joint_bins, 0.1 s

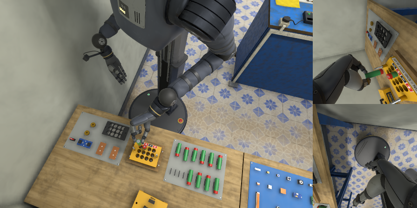R joints -45 9 0 122 39 -75 95, 174 -113 71, 9 92 -37, -8 -36 -93, 96, tips 15 -12 123, 21 106 124, 4 106 125, -13 107 122, -28 104 102. L joints -42 5 -6 126 -3 -21 -64, 353 215 140, 66 49 -57, -59 81 0, 5, tips 16 -33 124, 16 -61 125, 6 -45 62, -11 -43 56, -22 -42 50. Torso joints 876. Base. Camera 424 392 847, -31 -30 -90, -68 73 -1

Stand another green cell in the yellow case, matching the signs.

128 128 128 128 128 128 128 255 128 128 128 128 128 128 128 128 128 128 128 128 128 128 128 128 128 128 126 128 130 128 0 128 128 128 128 128 128 128 128 128 128 128 128 128 128 128 128 128 128 128
